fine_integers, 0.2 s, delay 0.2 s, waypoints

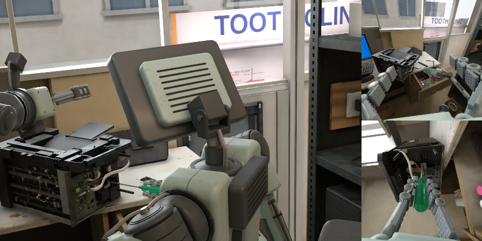R 440 -385 827, 100 5 3, 1 32 -95, 20. L 367 68 1216, 28 -95 -13, -92 -30 26, 116. Camera -230 761 1399, 42 -87 -26, -91 -42 -6
43999,-38523,82707,-9807,12883,-9435,2041,36742,6773,121608,16121,-9088,11568,11599

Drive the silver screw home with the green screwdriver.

44280,-38387,82467,-2477,14666,-2859,0,36790,6782,121583,16123,-9085,11567,11600
